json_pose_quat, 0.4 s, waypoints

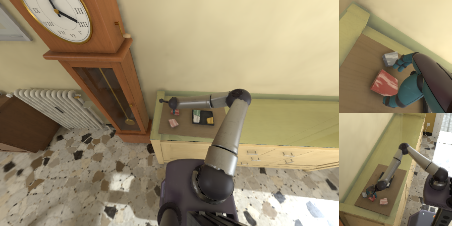R 597 137 60, 0 0 -100, 97 -25 0, 69, tips 15 5 125, 24 89 126, 6 89 125, -10 40 66, -21 39 59. Base. Camera 15 157 820, 58 3 -82, 5 -100 0
{"arm": {"position": [0.597, 0.137, 0.060], "rotation": [0.001, 0.791, 0.612, -0.001], "gripper": 0.069, "thumb": [0.015, 0.005, 0.125], "index": [0.024, 0.089, 0.126], "middle": [0.006, 0.089, 0.125], "ring": [-0.010, 0.040, 0.066], "little": [-0.021, 0.039, 0.059]}, "base": [0.000, 0.000, 0.000]}

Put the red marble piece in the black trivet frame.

{"arm": {"position": [0.597, 0.137, 0.032], "rotation": [0.003, 0.790, 0.613, 0.000]}}
